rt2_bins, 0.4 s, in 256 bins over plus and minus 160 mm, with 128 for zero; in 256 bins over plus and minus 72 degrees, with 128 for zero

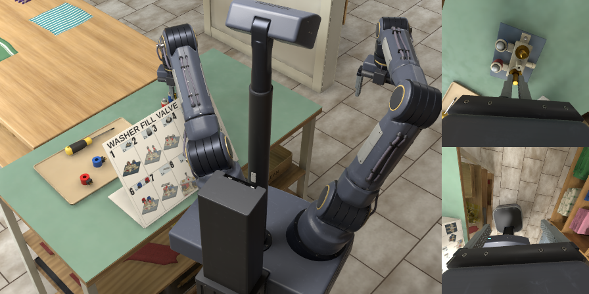R 418 -153 364, 0 0 -100, 0 -100 0, 110. L 428 581 90, 0 0 -100, 32 -95 0, 11. Base. Camera -909 -441 1383, 62 39 -68, 51 -86 -2

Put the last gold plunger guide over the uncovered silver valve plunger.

0 128 128 128 128 128 128 0 128 129 126 128 128 109 255 128 128 128
